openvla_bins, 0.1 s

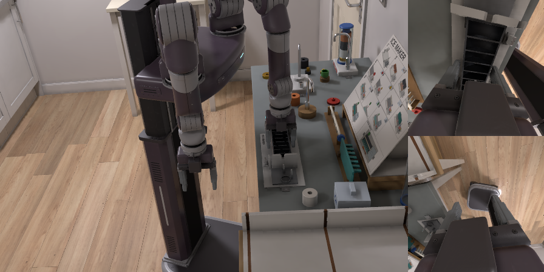R -13 138 1374, 11 83 55, -99 6 10, 74. L 261 23 1636, 10 82 57, -99 5 10, 72. Base. Camera 993, -11 -83 -55

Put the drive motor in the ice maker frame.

128 128 128 128 128 128 202 127 124 125 128 128 128 194 128 128 128
